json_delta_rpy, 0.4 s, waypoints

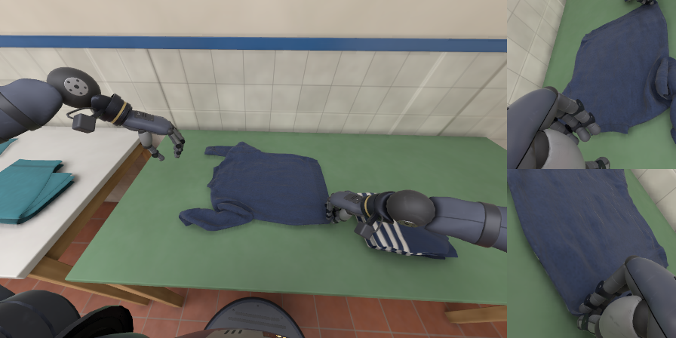R 423 -207 23, 0 0 -100, 79 61 -1, 0, tips 15 39 125, 20 54 126, 7 52 127, -13 47 122, -27 49 109. L 469 299 198, 1 0 -100, -50 87 0, 26, tips 15 -26 125, 21 -67 125, 4 -67 125, -12 -68 121, -27 -70 109. Head 7 46. Camera 130 10 520, 69 8 -72, 12 -99 0

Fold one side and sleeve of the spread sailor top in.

{"right": {"position": {"x": 0.1, "y": 0.4, "z": 0.1}, "thumb": {"thumb_x": 4.2, "thumb_y": 36.9, "thumb_z": -18.2}, "index": {"index_x": -0.2, "index_y": -21.5, "index_z": -9.3}, "middle": {"middle_x": -1.5, "middle_y": -12.7, "middle_z": -6.8}, "ring": {"ring_x": 0.0, "ring_y": -0.1, "ring_z": 0.0}, "little": {"little_x": 0.1, "little_y": 0.0, "little_z": 0.0}}, "left": {"position": {"x": -1.8, "y": -0.1, "z": -3.4}, "rotation": {"roll": 0.2, "pitch": 0.3, "yaw": 0.0}, "grip": 0.36, "thumb": {"thumb_x": 0.0, "thumb_y": 7.0, "thumb_z": 0.0}, "index": {"index_x": 0.0, "index_y": -7.0, "index_z": 0.0}, "middle": {"middle_x": 0.0, "middle_y": -7.0, "middle_z": 0.0}, "ring": {"ring_x": 0.0, "ring_y": -7.0, "ring_z": 0.0}, "little": {"little_x": 0.0, "little_y": -7.0, "little_z": 0.0}}}
